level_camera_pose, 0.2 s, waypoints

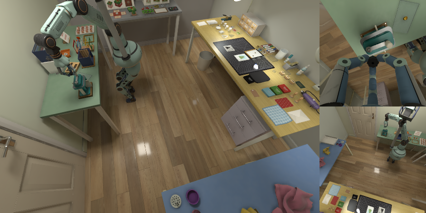R -656 698 701, 0 100 0, 62 0 78, 22, tips 0 -19 146, 17 9 146, -17 10 146. Base. Camera 1760, 1 86 51, 100 -1 0
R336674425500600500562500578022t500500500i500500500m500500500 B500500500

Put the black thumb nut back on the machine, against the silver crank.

R336682422500600500554501584007t500507497i489494495m510495495
